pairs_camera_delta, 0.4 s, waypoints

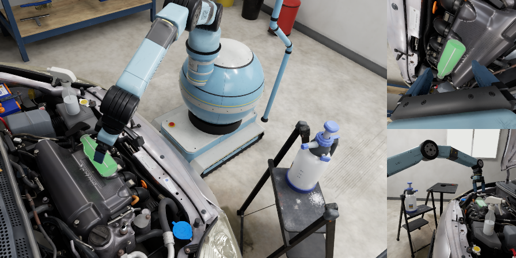R -276 55 993, -37 53 76, -28 72 -64, 94. Camera 1721, 9 -68 -72

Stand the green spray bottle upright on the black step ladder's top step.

position x=+0 y=+0 z=+0 rotation rx=-11.9 ry=+16.7 rz=+24.3
